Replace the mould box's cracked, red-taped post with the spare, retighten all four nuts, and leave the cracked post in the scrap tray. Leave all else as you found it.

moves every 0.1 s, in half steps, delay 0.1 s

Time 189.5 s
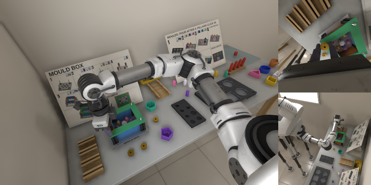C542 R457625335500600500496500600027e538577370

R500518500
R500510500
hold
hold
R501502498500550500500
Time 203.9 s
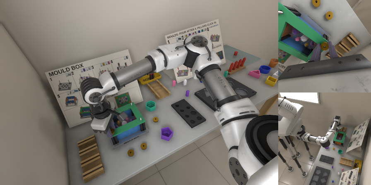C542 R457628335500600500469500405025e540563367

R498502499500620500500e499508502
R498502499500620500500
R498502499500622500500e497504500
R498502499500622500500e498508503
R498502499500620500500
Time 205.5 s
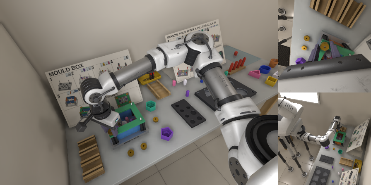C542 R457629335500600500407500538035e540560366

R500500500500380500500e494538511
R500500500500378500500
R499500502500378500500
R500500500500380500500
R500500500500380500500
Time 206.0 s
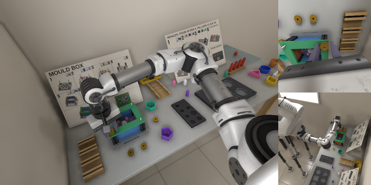C542 R457628335500600500426500433035e540569369

R500500500500380500500
R500500500500380500500
R500500500502378501500
R500502500500378500500
R500500500500380500500e495530503
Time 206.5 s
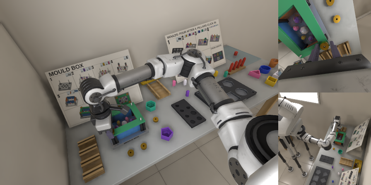C542 R457628335500600500528500404035e539576370

R500500500500380500500
R500500500500380500500
R500500500500380500500
R500500500500378500500
R500500500500378500500
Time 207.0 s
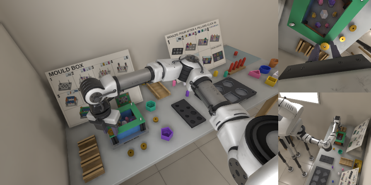C542 R457628335500600500599500484035e538582371

R500500500500380500500e498494499
R500500500501380498500e501480498
R500500500501380498500
R500502500500380500500
R500500500500378500500
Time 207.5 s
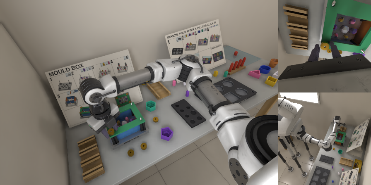C542 R457628335500600500558500582035e538582371

R500500500500386500465
R500500500500430500500
R500500500500474500500
hold
hold
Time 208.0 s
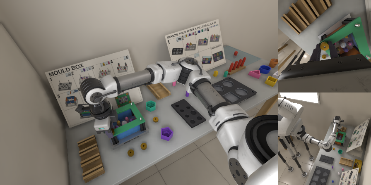C542 R457629335500600500495500600026e537585371

hold
R500500500500510500500
R500500500500550500500
R500500500500594500500
R500500500500616500500
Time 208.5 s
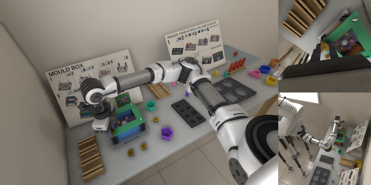C542 R457629335500600500520500598026e538584371

R500500500500620500500
R501500498500622500500e501488498
R500500497500622500500
R500500497500620500500
R500500497500620500500
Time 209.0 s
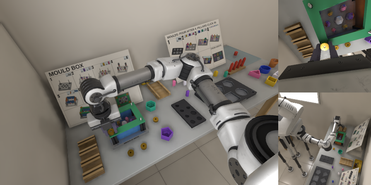C542 R457629335500600500597500524026e538580370

R498500499500620500500
R498500499499622502500
R498500499499622502500
R498500499500620500500
R498500499500620500500
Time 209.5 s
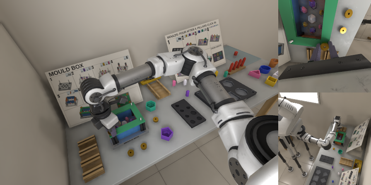C542 R457629335500600500564500423026e539573369

R498500499502620501500e504476495
R498500499502620501500
R498500499500622500500
R498500499500622500500
R498500499500620500500e501478493
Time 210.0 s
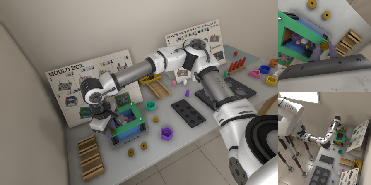C542 R457629335500600500458500409026e540566368

R498500499502620501500e500500500
R498500499502620501500
R498500499500622500500e499504502
R498500499500622500500e498510503
R498500499500620500500
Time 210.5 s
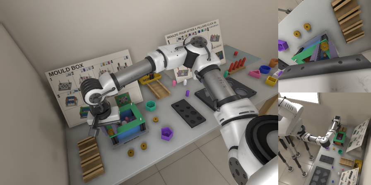C542 R457629335500600500400500498026e540563367

R498500499500612500515
R498500499500572500509
hold
hold
R500500500
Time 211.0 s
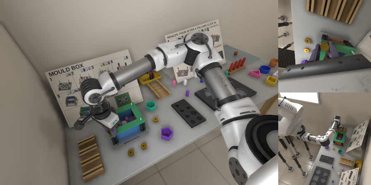C542 R457629335500600500420500559036e540560366

hold
hold
hold
R500500500500450500500
R500500500500400500500
R500500500500382500500
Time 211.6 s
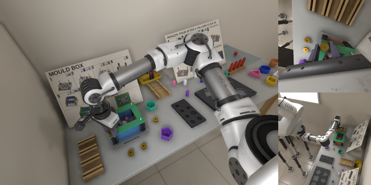C542 R457629335500600500412500547035e540561366

R500500500500380500500
R500500500500378500500e497538510
R500500500500380500500
R500502500500380500500
R500500500500380500500
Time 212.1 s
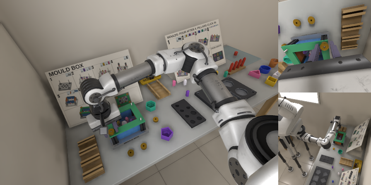C542 R457629335500600500419500442035e540570369

R500500500500378500500
R500500500500378500500
R500500500500380500500
R500500500500380500500
R500500500500380500500
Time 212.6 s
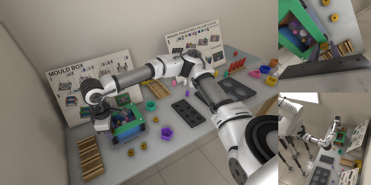C542 R457629335500600500517500401035e539577370

R500500500500380500500
R500500500500378500500e493528502
R500502500500378500500
R500502500500380500500
R500500500500380500500
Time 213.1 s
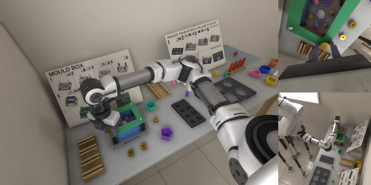C542 R457629335500600500596500473035e538583371

R500500500500380500500e501484498
R500500500501380498500
R502498501500380500500
R500500500500378500500
R499502502500378500500
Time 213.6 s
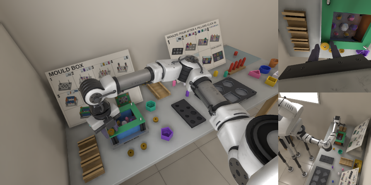C542 R457629335500600500566500575035e538583371

R500500500500388500465
R500500500500430500500
R500500500500474500500
hold
hold
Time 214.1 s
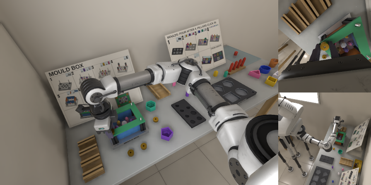C542 R457629335500600500496500600027e537586371

hold
R500500500500508500500
R500500500500548500500
R500500500500592500500
R500500500500612500500
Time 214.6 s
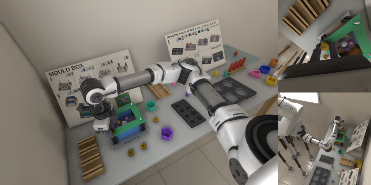C542 R457629335500600500510500599026e537585371

R500500500500616500500
R500500500500616500500
R500500500500616500500
R498500499500616500500
R498500499500616500500
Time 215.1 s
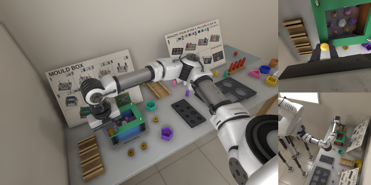C542 R457629335500600500592500539026e538580371

R498500499500616500500e500486497
R498500499500616500500
R498498499500616500500
R498498499500616500500
R498498499500616500500
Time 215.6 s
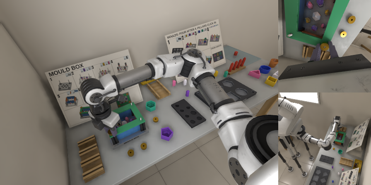C542 R457629335500600500578500438026e539575370

R498498499500616500500
R498498499500616500500
R498498499500616500500
R498498499500616500500
R498498499500618500500e501476493
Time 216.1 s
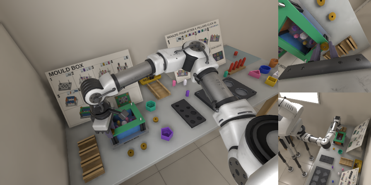C542 R457629335500600500482500402026e540567368

R498498499500618500500
R498498499500616500500e498498499
R498498499500616500500e500500500
R498498499500618500500e499504502
R498498499500620500500e499504502
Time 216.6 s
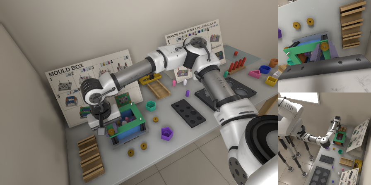C542 R457629335500600500405500469027e540564367

R498498499500610500500
R500500500500568500500
R500500500500526500500
hold
R500500500500504500500
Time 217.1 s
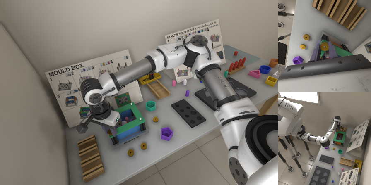C542 R457629335500600500409500540025e540562366

hold
R500500500500510500500
R500500500500540500500
R499500502500568500500e499486494
R502500501500552500500
R502500501500522500500
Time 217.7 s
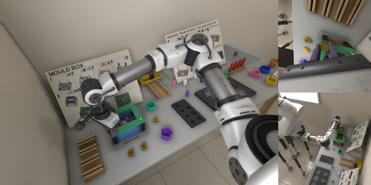C542 R457629335500600500421500562027e540560366

hold
R500500500
R500500500500502500518
hold
hold
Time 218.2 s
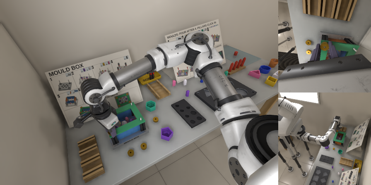C542 R457629335500600500427500569027e540560366

hold
R500498500
R500488500500496500500
R500476500500492500500
R506462502500482500500e509500502
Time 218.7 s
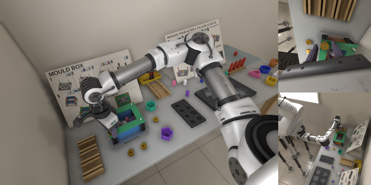C542 R457627335500600500426500568045e541559366

R517452508500472500500e517520511
R538462523500456500500e540528517
R560478537501440498500e563526517
R581488549501424498500
R593490556500412500500e603522508
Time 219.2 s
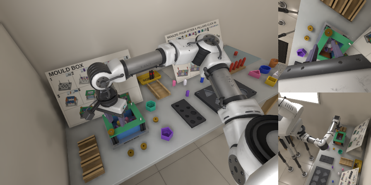C542 R467618341500600500406500534045e549563368

R601490559500408500500e614524501
R602490558498406499500
R599496558500402497500
R595506557501400498500
R578528546501398498500e587516477
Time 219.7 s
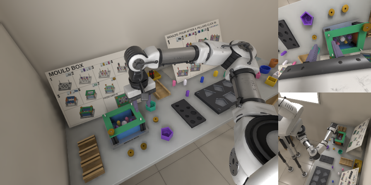C542 R493616356500600500414500449045e578572369

R557554535500400500500e566514478
R532576520501404498500
R514590508500412500500
R503588502500424500500
R502574501500438500500
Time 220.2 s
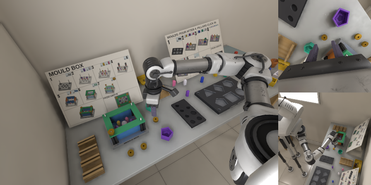C542 R504634362500600500483500401045e593583365

R500552500501458498500
R500532500500474500500
R500514500500488500500
R500504500500496500500
hold
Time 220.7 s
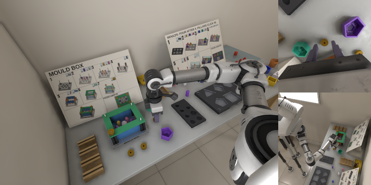C542 R504644362500600500512500401045e594591365

hold
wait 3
R502506501
R502514501
R502520501
R500524500
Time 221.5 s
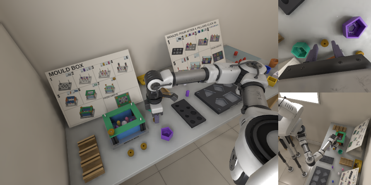C542 R504646362500600500513500401045e594592365

R500522500
R500516500500500500460
R500510500500500500460
R500504500500500500460
hold
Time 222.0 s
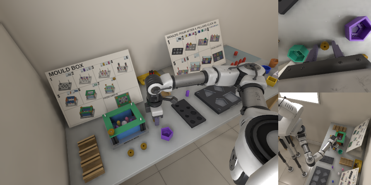C542 R504651362500600500513500401044e594594365

R500498500500500500462
hold
R500500500
hold
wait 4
R500488500
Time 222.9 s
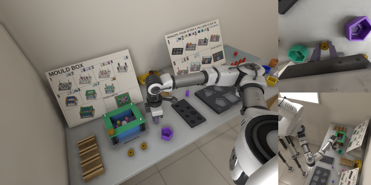C542 R504651362500600500513500401026e594594365

R500478500
R500474500500494500500
R500472500500484500500
R500462500500466500500
R500446500500444500500e497482500
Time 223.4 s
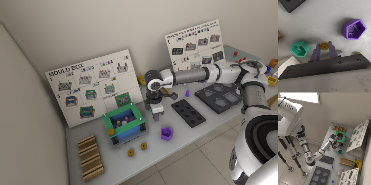C542 R504644362500600500521500402026e594591365

R500426500500420500500e494476501
R500414500500402500500e495442496
R494410501498394499500e492428497
R490414503498392499500e487426494
R475428509500390500500e477436497
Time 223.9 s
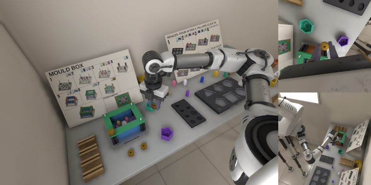C542 R504623363500600500586500449026e593580365

R460442515500390500500e459456506
R444460519500390500500e440486519
R432474525500390500500e431480517
R421486529500392500500e421484516
R418494530502398501500e417504518
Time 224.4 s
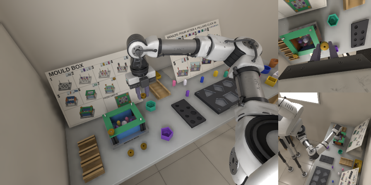C542 R490611368500600500588500547026e580569367

R432506525502410501500
R452516518502424501500
R474520510500444500500
R491520505500464500500
R497512500500482500500
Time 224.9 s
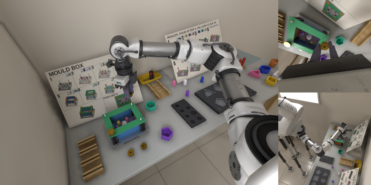C542 R477614373500600500538500593026e564573371

R500504500
hold
hold
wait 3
R501512498502502501500
R501524498502504501500
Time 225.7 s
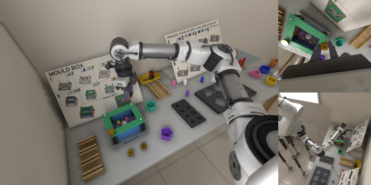C542 R477615373500600500533500594026e564574371

R500536500500504500500
R500542500500504500500
R500540500500504500500
R501530498
R500524500
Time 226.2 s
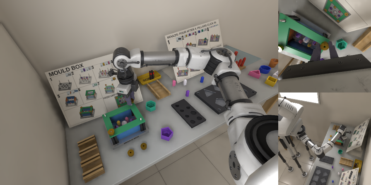C542 R477625373500600500537500593026e565579372

R500520500
hold
hold
R501502498500550500500
R501502498500600500500
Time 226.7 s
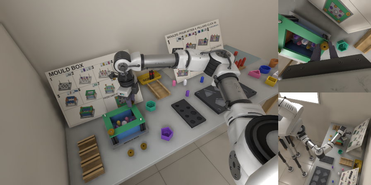C542 R477628373500600501540500591025e566580372

R501502498499620502500
R501502498499620502500
R501502498500622500500
R501502498499622502500
R501502498499622502500
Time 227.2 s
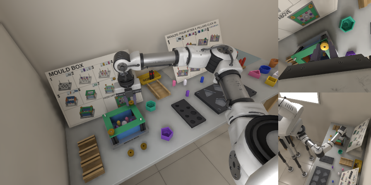C542 R477628373500600500600500506025e566576371

R501502498500622500500
R501502498500622500500
R501500498500622500500
R501500498500622500500
R501500498500622500500
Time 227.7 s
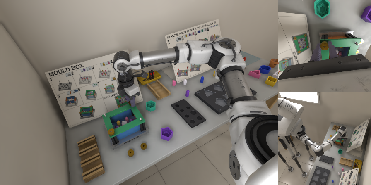C542 R477628373500600500549500413025e566569370

R501500498500622500500
R501500498500624500500
R501500498500624500500e501494498
R501500498500622500500e502504501
R501500498500622500500e501496498
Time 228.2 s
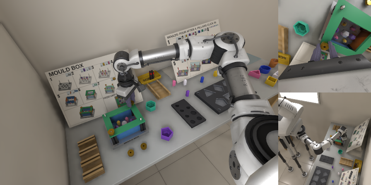C542 R477628373500600500442500418025e566563368

R501500498500622500500e502504501
R501500498500622500500
R501500498500622500500e500492497
R501500498500622500500e502504501
R501498498500622500500
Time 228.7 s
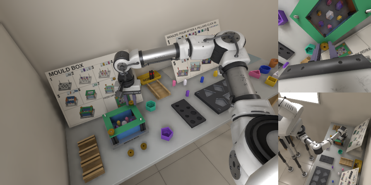C542 R477628373500600500401500517025e566563368

R501498498500622500500e500494497
R501498498500614500515e500508503
R501498498500572500510
hold
R501498498500504500500
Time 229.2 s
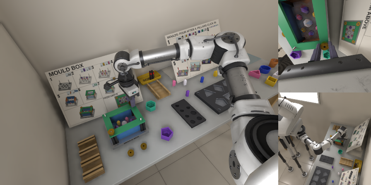C542 R477628373500600500450500587025e566563368

hold
hold
hold
hold
R500500500500450500500
R500500500500400500500
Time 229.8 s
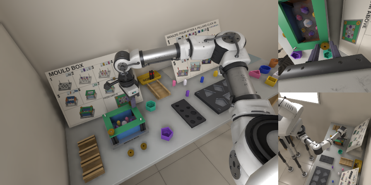C542 R477628373500600500447500585035e566563368

R498502499500382500500
R500500500501380498500e500536510
R500500500500378500500
R499500502500380500500
R500500500500380500500
